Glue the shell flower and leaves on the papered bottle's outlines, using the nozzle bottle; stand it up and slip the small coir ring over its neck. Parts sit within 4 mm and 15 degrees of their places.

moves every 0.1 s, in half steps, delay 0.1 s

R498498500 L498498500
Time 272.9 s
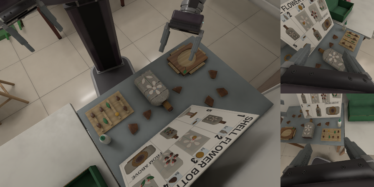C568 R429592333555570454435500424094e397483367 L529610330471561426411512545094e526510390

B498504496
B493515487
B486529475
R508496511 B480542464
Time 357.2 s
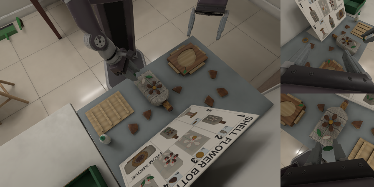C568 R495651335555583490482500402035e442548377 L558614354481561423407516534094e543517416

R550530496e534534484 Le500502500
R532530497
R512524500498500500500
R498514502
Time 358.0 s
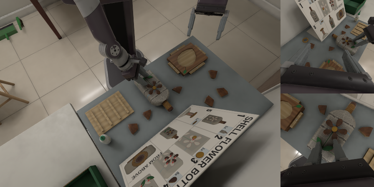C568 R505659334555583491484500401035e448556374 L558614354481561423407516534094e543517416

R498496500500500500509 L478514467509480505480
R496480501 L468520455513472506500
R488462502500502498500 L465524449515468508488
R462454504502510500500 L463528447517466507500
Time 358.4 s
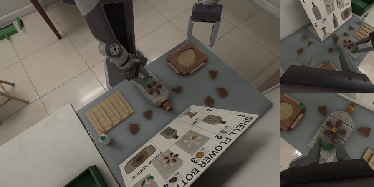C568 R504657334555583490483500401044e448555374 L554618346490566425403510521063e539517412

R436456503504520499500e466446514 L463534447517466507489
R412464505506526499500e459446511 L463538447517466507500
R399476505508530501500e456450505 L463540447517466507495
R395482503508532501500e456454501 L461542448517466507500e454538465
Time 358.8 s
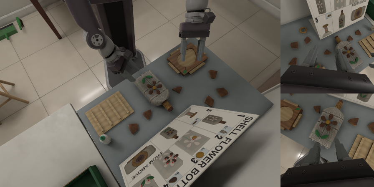C568 R490648334554583485469503405044e441544377 L547626335504575434400503498046e531520402

R395484503508532501500 L461544448517466507500
R408486505506528501500 L464540455515470508500
R422486505506524501500 L466532465512476508500
R428488506506522501500e472470492 L471528470511478506500e471576511
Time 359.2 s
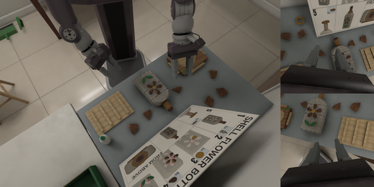C568 R470645335550583477449507414044e431536379 L540636324513583446403499475046e522531397

R418486506506526501500e468468491 L471538462513474504500e479550461
R403486504507530503500e460468501 L469550450515468506500
R395486503507532503500 L465558447515466508500
R393484506508532501500 L463558449515468508500
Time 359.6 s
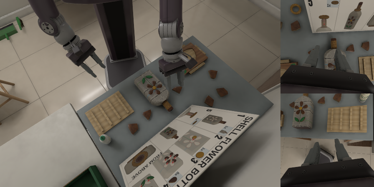C568 R452642336545585472434510426044e424530380 L533645315519589458410499456046e517545392

R392482508508532501500 L467548463513474506500
R392480508508534501500 L475536474509480503500
R392482508509534503500 L487518486502490502500
R392482508509532503500
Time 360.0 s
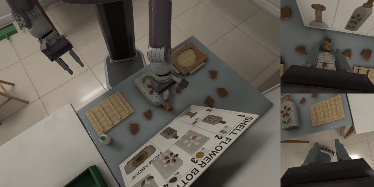C568 R430638336538586466418514444044e413524382 L528655307523593470419501441046e513556379

R392482508507532503500
R394482508506534501500
R400484507508532501500
R406484506508528501500
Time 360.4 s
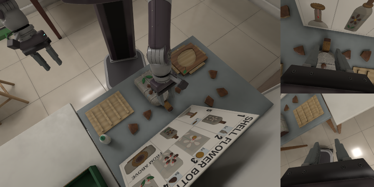C568 R408634338530588462408517466044e403520383 L527655307522593470419500441046e513557378

R426488506507522503500
R448492505505518503500
R472494505
hold
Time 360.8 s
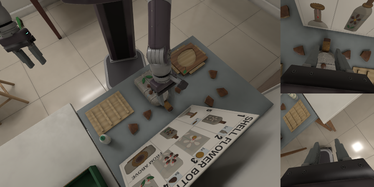C568 R394632338524589462403517480044e396517384 L527655307522593470419500441046e513557378

hold
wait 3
R502498502 L502498502
R505498503
hold
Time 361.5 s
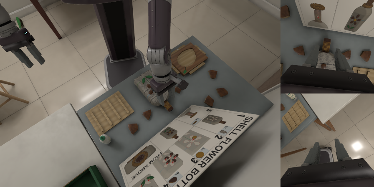C568 R393632338523590462403517481044e395517384 L528655307522593470419500441046e513557378

L503500504
hold
L502500502
L506508497
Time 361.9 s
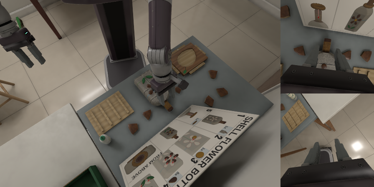C568 R394632339523590462403517481044e396517384 L528655307522593470419500441046e513557378

L509522492500498500500
L512536488
L515540483
L514540487
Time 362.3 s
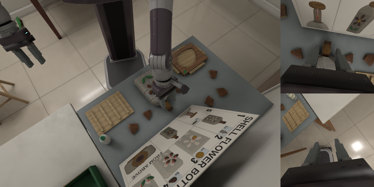C568 R394632338523590462403517481044e396517384 L530661305523593470420500440046e514562376

L509534492
R500498502 L506528497
L504522497
L502514500
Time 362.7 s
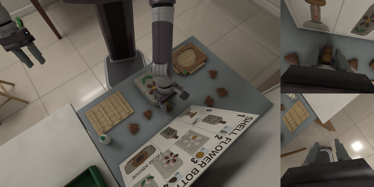C568 R394632338523590462403517481044e396517384 L532668303523593470420500440046e515569373

hold
hold
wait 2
L500498502500500500473
hold
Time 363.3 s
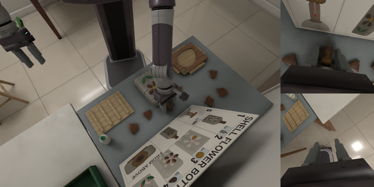C568 R394632338523590462403517481044e396517384 L532670303523593470420500440046e515571373

hold
hold
L501490504495500497500
L499474506488500492500
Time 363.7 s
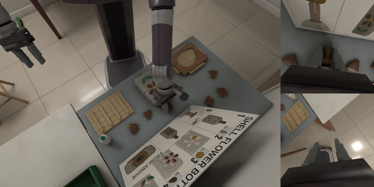C568 R394632338523590462403517481044e396517384 L531670303523593470420500440028e515571373

L495456509482500487500e484476535
L492446512477500484500
L492442513477500482500
L490440516477500482500
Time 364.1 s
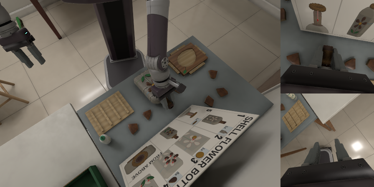C568 R394632338523590462403517480044e395516384 L531662304531586459420500440028e512567381

L491440518477498482500e479470542
L489444520477498482500e478446514
L488446522477498482500
L488450526477498482500
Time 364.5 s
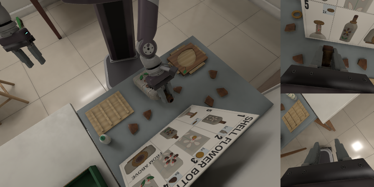C568 R394632338523590462403517481044e396517384 L529650307542571444420500440028e508562391

L490450526477498482500
L490446522476498480500
L491448520476496480500
L493450519477494482500
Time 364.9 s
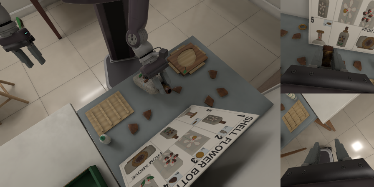C568 R394632338523590462403517481044e396517384 L526639311552553433421500439028e503554393

L495454517477492482500
Re500500502 L497456517477492482500e478498491
L497460517477492482500e478504488
L495462517476492480500e477508486
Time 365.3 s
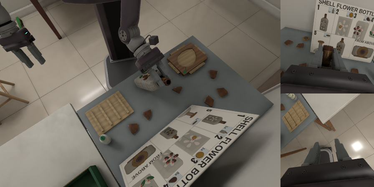C568 R394632338523590462403517481044e396517384 L524629315561532427423500436028e499553393

L494466515478492479500e478520490
L496468511478492479500
L497472509479490481500
L499476506479490481500
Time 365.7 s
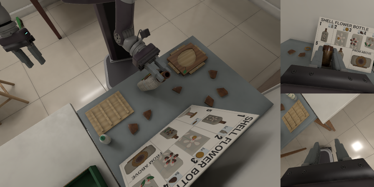C568 R393632338523590462403517481044e396517384 L523622317568509427427500432028e494557391

L497482505480490479500
L494484503480490479500
L490488504480490479500
L487492506480490479500
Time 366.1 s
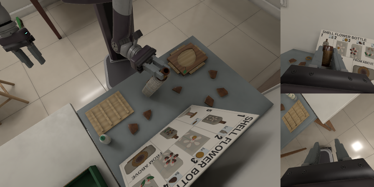C568 R394632338523590462403517481044e396517384 L522618318573487433433501426028e491566388

L485496509480492479500
L487498508483494481500
L491500506489496486500
L497498505495498493500
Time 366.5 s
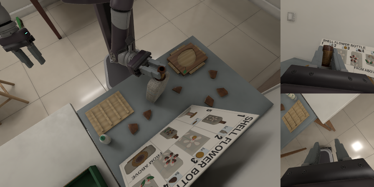C568 R393632338523590462403517481044e396517384 L519618318573466441438500422028e489578385

hold
hold
hold
L500506500500500500506
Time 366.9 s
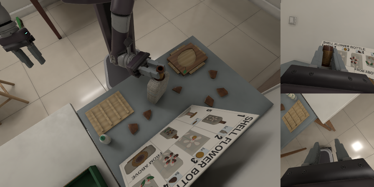C568 R394632338523590462403517481044e396517384 L518618319573463443438500421028e489580385

L500514500
L502516502
L503512504
L502508502
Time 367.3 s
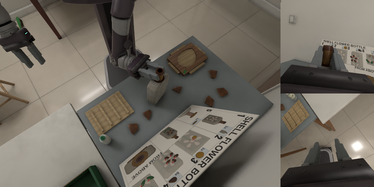C568 R393632338523590462403517481044e396517384 L518621319573463443438500421028e489583384

L500508502
hold
L503502504
hold
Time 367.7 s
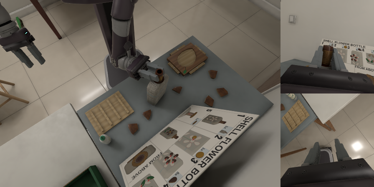C568 R393632338523590462403517481044e396517384 L518622318573462443438500421028e489585384

hold
L503502504500500500510
L503498504500500500524
hold
L499496504
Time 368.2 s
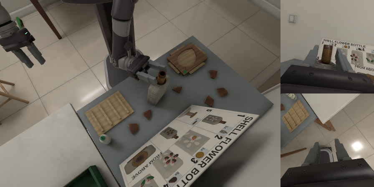C568 R394632338523590462403517481044e396517384 L518622319573462442438501421052e489585384

L486498514
L470496527
L454492542500500502500
L449482549505498503503
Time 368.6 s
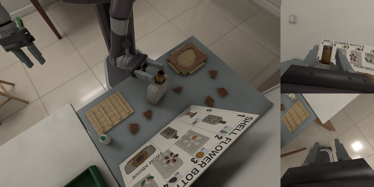C568 R394632338523590462403517481044e396517384 L515622321573463442438501422052e487584386

L474454541516496510500
L509424529527494514500
L536412520534492519500
L549412514538492520506
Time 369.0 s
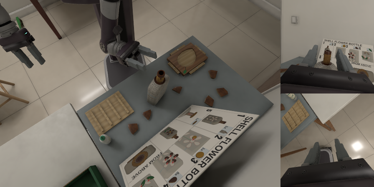C568 R393632338523590462403517480044e396517384 L509613329575474440439506421055e483568392

L562420510543492525500
L574434504547496529504
L586458496550502532500
L596480490550506534503
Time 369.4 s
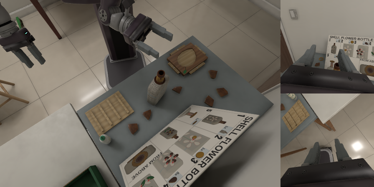C568 R394632338523590462403517480044e396517384 L522597330579507439439520423065e494539403

L601502483546512535500
L598520478540516534500
L593534474534520533500
L589544473527522530500
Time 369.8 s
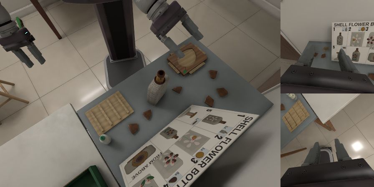C568 R394632339523590462403517480044e396517384 L542597327568545442428528437068e508523409

L584552472521524527500
L580560470514524524500
L574566471512522520500
L570570472509522517500e563544455
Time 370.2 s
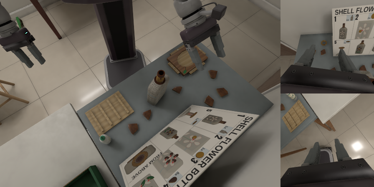C568 R394632338523590462403517481044e396517384 L559609320547566441414521454068e519524403

Re500500498 L566572471505520515500e562560459
L560578474504518513500
L559580476504516512500
L555578475500516510500
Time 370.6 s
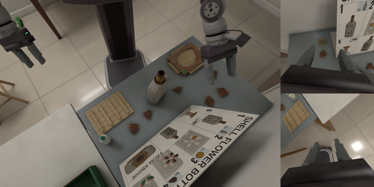C568 R394632338523590462403517481044e396517384 L573625313530574440406512468068e532537395

Re499500496 L552582473498516511500e551604475
L552584471497516509500
Re499500496 L552580471499514508500e560578459
L546576474499514506500
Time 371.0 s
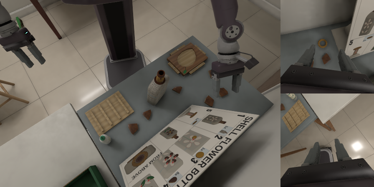C568 R394632338523590462403517480044e396517384 L584643307517577438402505479068e542560391

L537558482497510505500e548556470
L527538489496506503500
L513518496498504502500
hold
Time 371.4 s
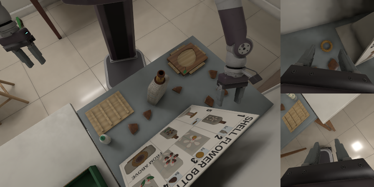C568 R394632338523590462403517480044e395516384 L592656302508577437401500487068e552572384

hold
hold
L500510488
L502522475
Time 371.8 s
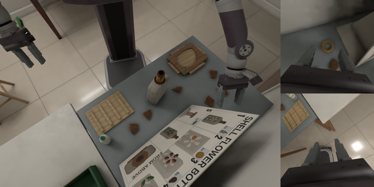C568 R394632338523590462403517481044e395516384 L592657302507577437401500488068e553573384

L500532465
L502536461498500498500
L501538467
L500534478
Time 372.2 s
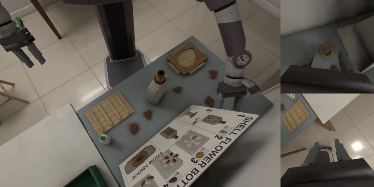C568 R394632338523590462403517481044e395516384 L593663295507577437401500488068e554581379

L500528488
L499522496
L500512500
L500502500
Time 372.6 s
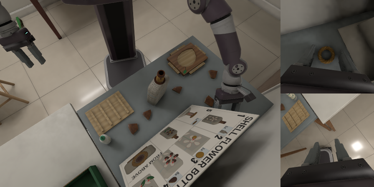C568 R394632338523590462403517481044e395516384 L593670292508577436401500488068e554590377

hold
hold
L498498502500500500477
hold
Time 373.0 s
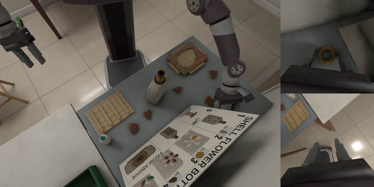C568 R394632338523590462403517481044e395516384 L593671291508576436401500488068e554591377

hold
hold
L500494502
L499476504
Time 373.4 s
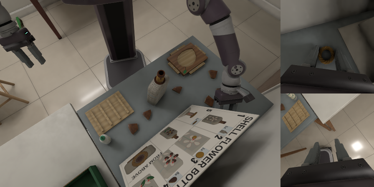C568 R394632338523590462403517481044e395516384 L593671291508577436401500488048e554591377

L497454509500500500496
L494428513
L487410518500498500500
L479400520
